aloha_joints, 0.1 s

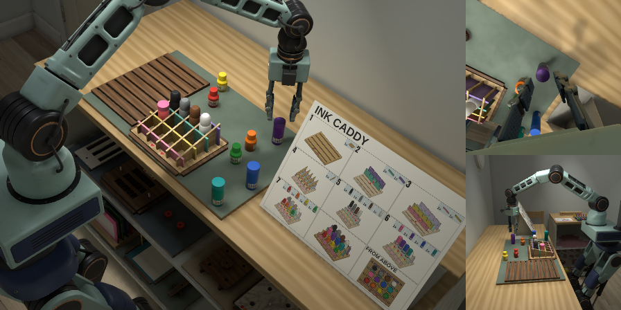R joints -6 54 -33 71 30 64 -74, 631 -129 924, 0 0 -100, 71 -71 0, 46. Torso joints 371. Base. Camera -274 -828 1910, 51 48 -71, 72 -69 5
[-0.111, 0.943, -0.585, 1.239, 0.524, 1.108, -1.295, 0.33, 0.371, 0.000, 0.000, 0.000]

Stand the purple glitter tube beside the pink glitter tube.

[-0.110, 0.956, -0.578, 1.241, 0.528, 1.091, -1.294, 0.33, 0.371, 0.000, 0.000, 0.000]
